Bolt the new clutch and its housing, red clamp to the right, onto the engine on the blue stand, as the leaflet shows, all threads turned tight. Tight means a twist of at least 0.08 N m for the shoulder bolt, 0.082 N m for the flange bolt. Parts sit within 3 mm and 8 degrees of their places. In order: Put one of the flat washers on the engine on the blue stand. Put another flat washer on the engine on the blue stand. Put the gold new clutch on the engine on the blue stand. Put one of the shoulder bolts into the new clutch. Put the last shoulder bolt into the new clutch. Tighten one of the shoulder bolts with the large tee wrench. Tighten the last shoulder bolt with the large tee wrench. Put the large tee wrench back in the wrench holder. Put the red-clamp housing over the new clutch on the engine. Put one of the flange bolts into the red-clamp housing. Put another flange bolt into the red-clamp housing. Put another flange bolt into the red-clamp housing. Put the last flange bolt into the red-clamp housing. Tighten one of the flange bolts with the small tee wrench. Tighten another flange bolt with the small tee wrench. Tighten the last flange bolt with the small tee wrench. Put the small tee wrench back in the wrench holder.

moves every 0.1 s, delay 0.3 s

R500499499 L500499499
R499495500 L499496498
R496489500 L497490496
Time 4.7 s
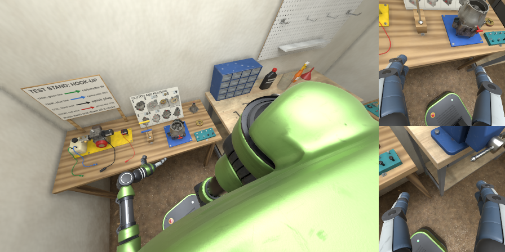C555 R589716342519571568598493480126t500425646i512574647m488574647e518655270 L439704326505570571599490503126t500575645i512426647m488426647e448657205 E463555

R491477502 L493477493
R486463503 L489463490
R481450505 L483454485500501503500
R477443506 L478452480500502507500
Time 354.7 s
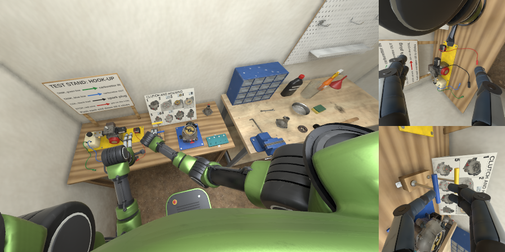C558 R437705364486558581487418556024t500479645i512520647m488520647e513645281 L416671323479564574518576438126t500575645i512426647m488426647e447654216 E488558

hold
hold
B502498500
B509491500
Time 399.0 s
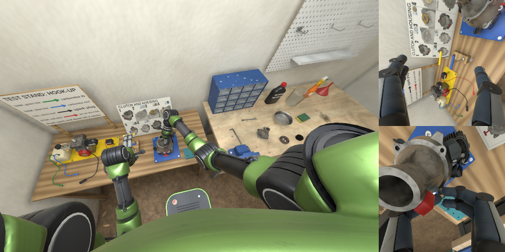C558 R462711353501600502544497590000t500491629i512509631m488507630e520641299 L416671323479564573518576438126t500575645i512426647m488426647e447654216 E488558

R502499499
R502499498
R503499498
R502496498
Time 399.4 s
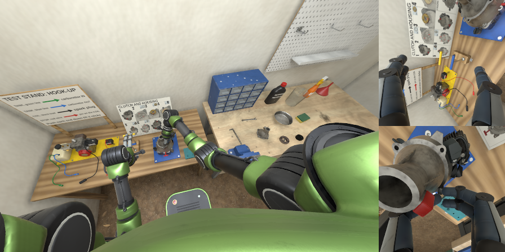C558 R462712353501600502544497590000t500491629i512509631m488507630e520641299 L416671323479564573518576438126t500575645i512426647m488426647e447654216 E488558

R502494499
R501493499
R501494499
hold
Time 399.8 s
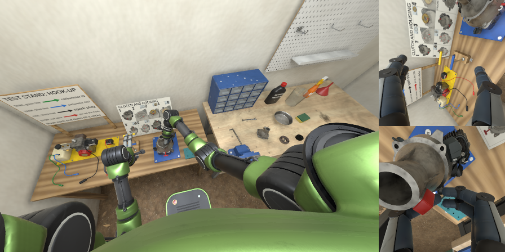C558 R463711353501600502544497590000t500491629i512509630m488507630e520641298 L416671323479564574518576438126t500575645i512426647m488426647e447654216 E488558

hold
hold
R501499499499500501500
hold
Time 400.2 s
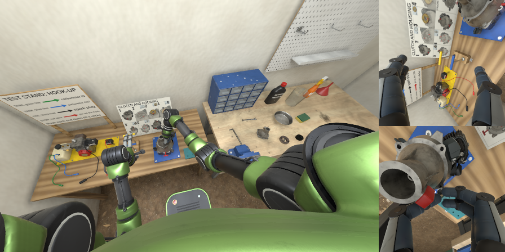C558 R463710353501600502544497590000t500491630i512508630m488507630e520642298 L416671323479564573518576438126t500575645i512426647m488426647e447654216 E488558

R501499500498500503500
R500499500497500505500
R500500499497500505500i500498499
R500500499497500504500
hold
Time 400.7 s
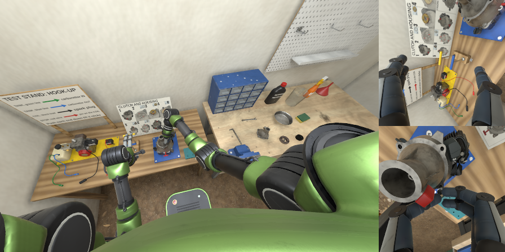C558 R463709353500600501544499590000t500491630i512508630m488507630e521642298 L416671323479564574518576438126t500575645i512426647m488426647e447654216 E488558

hold
hold
R501501499499500500500
R501502500497500500500
